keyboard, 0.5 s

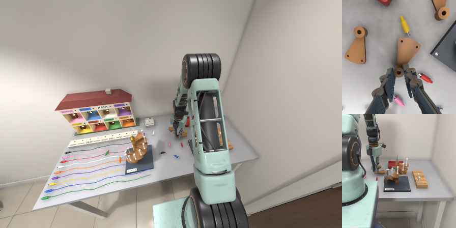R 51 685 531, 1 100 0, 88 -1 -48, 20. Base. Camera 729, 0 67 74, 100 0 0

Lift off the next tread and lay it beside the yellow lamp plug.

> f10 j1 x20
